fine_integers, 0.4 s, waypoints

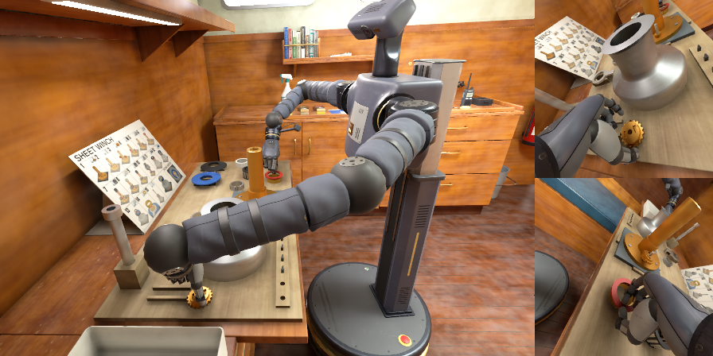R 383 -179 33, 0 0 -100, 27 96 0, 1, tips 18 34 106, 19 56 108, 6 45 63, -10 42 56, -22 42 51. L 599 420 49, -8 -3 -100, -34 94 0, 46, tips 15 -5 124, 15 -88 125, 6 -44 74, -10 -40 66, -21 -39 60. Base. Camera 454 867 510, -4 -90 -43, -100 6 -4
38255,-17945,3328,-4289,-31085,-48,83,1760,3440,10642,1931,5554,10835,646,4492,6292,-1007,4239,5601,-2195,4195,5059,59861,42034,4936,5327,-30071,209,4565,1524,-534,12421,1480,-8843,12508,579,-4354,7442,-1006,-4049,6610,-2116,-3879,5986,0,0,0

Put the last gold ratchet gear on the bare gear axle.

38238,-17948,3272,-4294,-31081,-49,30,1807,3918,10429,1965,5006,10485,648,4446,6317,-1012,4299,5593,-2159,4197,5051,59931,42038,4715,5328,-30067,208,4393,1523,-839,12422,1483,-8546,12506,577,-4347,7444,-1012,-4021,6561,-2078,-3876,5917,1,0,-2
